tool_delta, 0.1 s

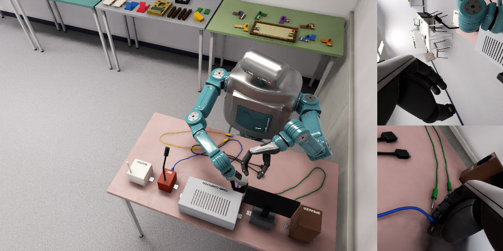R 227 1241 610, -4 99 -12, 95 0 -32, 10, tips 15 33 124, 21 58 125, 4 58 126. L 233 913 511, -26 65 -72, 94 0 -35, 30, tips 15 -24 124, 21 -69 126, 4 -69 125. Base. Camera 1286, -1 77 63, 100 1 0

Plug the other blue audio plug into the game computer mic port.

R499500500501500500490t505539480i499478489m501489493 L500500500500500500499t500500500m500501500 B500500500
